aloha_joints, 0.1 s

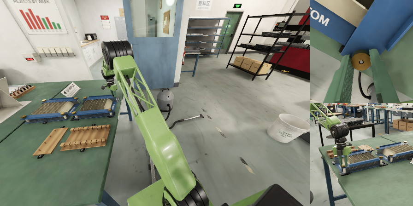R joints -8 47 78 0 56 -111, 989 137 51, 0 0 -100, 87 49 0, 25. Torso joints 542. Base. Camera 18 156 628, 72 -35 -60, -44 -90 0
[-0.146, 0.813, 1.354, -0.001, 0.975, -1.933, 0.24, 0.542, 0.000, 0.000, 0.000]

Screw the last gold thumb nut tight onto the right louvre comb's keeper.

[-0.146, 0.813, 1.355, -0.001, 0.975, -1.929, 0.00, 0.542, 0.000, 0.000, 0.000]
